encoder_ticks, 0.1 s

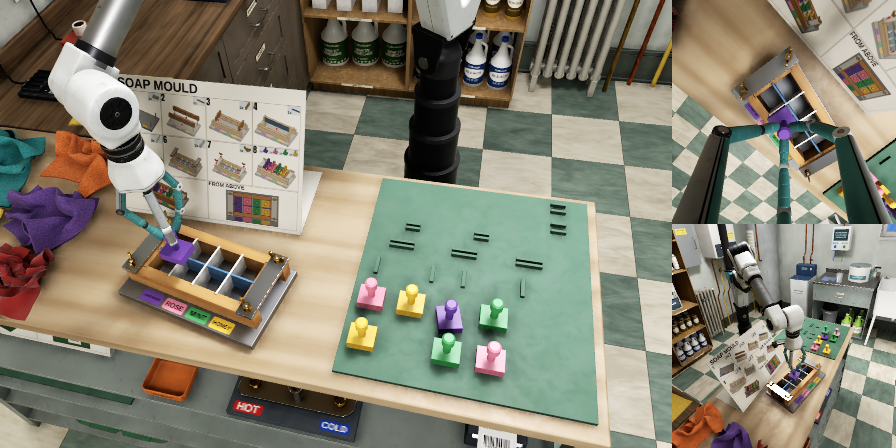R joints 23 132 -100 78 -17 54 47, 16 -813 157, 2 2 -100, 70 72 3, 16, tips 0 -14 199, 12 7 199, -13 8 199. Torso joints 397. Base. Camera 708 -1007 914, -49 42 -76, 70 71 -6
2314,3548,908,2931,1859,2662,2586,16,0,-14,199,12,7,199,-13,8,199,397,0,0,2048

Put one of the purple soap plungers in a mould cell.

2355,3521,839,2874,1874,2673,2545,2,0,-1,195,-5,-3,191,6,-5,190,397,0,0,2048
